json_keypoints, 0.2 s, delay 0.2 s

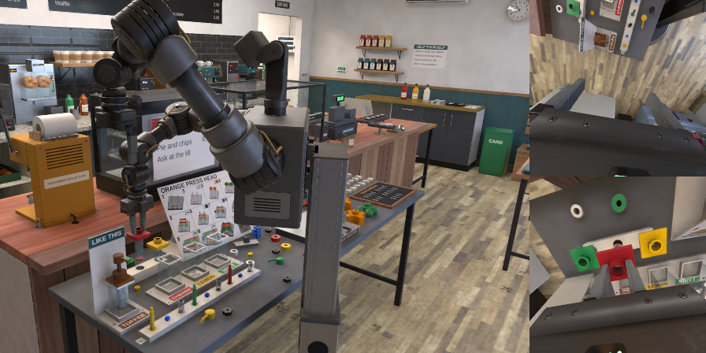R 545 -175 194, 1 0 -100, -51 -86 -1, 29. L 438 180 564, 0 0 -100, -87 50 0, 110. Base. Camera -60 1241 856, 10 -95 -29, -99 -12 3
{"right": {"points": [543.7, -175.4, 313.7, 557.2, -154.3, 193.9, 532.3, -195.9, 193.5]}, "left": {"points": [437.7, 179.9, 683.9, 381.7, 212.3, 563.7, 494.5, 147.7, 564.1]}, "base": [0.0, 0.0, 0.000]}

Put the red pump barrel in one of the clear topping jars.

{"right": {"points": [509.9, -156.5, 383.1, 521.8, -137.7, 263.2, 499.6, -174.9, 263.0]}, "left": {"points": [437.8, 179.8, 683.9, 381.8, 212.2, 563.8, 494.6, 147.6, 564.1]}, "base": [0.2, 0.0, 0.000]}
